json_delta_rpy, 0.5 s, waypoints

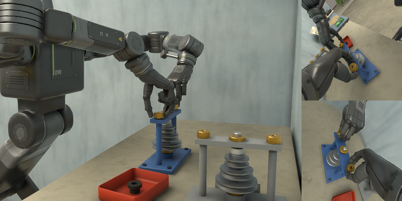R 459 -77 978, 0 -1 -100, 68 73 -1, 33, tips 16 23 124, 23 72 126, 6 71 125, -10 41 61, -22 39 55. L 462 79 978, 0 0 -100, 19 98 0, 35, tips 14 -22 125, 24 -72 126, 6 -72 125, -9 -40 61, -22 -40 56. Base. Camera 781 -1010 1168, -34 93 -15, 94 35 -1

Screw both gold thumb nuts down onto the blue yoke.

{"right": {"position": {"x": 1.0, "y": 0.3, "z": 0.3}, "rotation": {"roll": 0.7, "pitch": -0.2, "yaw": 40.9}, "grip": 0.36, "thumb": {"thumb_x": -1.0, "thumb_y": -0.7, "thumb_z": 0.0}, "index": {"index_x": -0.2, "index_y": -0.1, "index_z": 0.0}, "middle": {"middle_x": 0.0, "middle_y": -0.7, "middle_z": -0.1}, "ring": {"ring_x": 0.1, "ring_y": -1.1, "ring_z": 4.2}, "little": {"little_x": 0.3, "little_y": -0.1, "little_z": 4.0}}, "left": {"position": {"x": 0.2, "y": 0.1, "z": -0.3}, "rotation": {"roll": -0.1, "pitch": -0.2, "yaw": 40.7}, "grip": 0.37, "thumb": {"thumb_x": -0.3, "thumb_y": 0.0, "thumb_z": 0.0}, "index": {"index_x": 0.4, "index_y": 0.0, "index_z": 0.0}, "middle": {"middle_x": 0.0, "middle_y": 0.3, "middle_z": 0.0}, "ring": {"ring_x": -1.0, "ring_y": -0.6, "ring_z": 4.0}, "little": {"little_x": 0.5, "little_y": -0.1, "little_z": 2.4}}}
